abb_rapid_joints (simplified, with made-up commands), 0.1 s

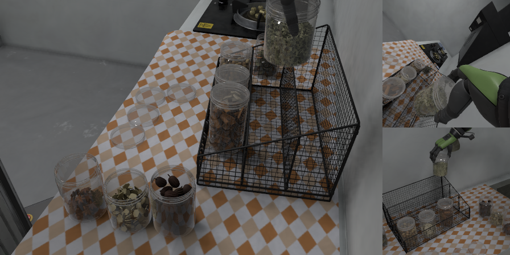R joints -37 108 91 24 64, 510 -439 372, 34 -7 -94, 62 77 17, 77, tips 15 1 124, 24 94 125, 6 91 126, -10 43 56. Torso joints 916. Camera 76 -866 605, 37 67 -64, 87 -49 0
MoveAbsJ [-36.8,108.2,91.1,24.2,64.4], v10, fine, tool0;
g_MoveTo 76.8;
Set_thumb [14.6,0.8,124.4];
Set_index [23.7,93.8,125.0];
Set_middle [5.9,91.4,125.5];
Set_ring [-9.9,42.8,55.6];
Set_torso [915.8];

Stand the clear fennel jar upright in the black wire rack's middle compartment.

MoveAbsJ [-38.5,110.7,91.2,23.3,67.1], v100, fine, tool0;
g_MoveTo 61.7;
Set_thumb [15.1,22.8,124.5];
Set_index [22.0,78.2,126.0];
Set_middle [6.6,83.3,124.6];
Set_ring [-9.8,42.4,55.9];
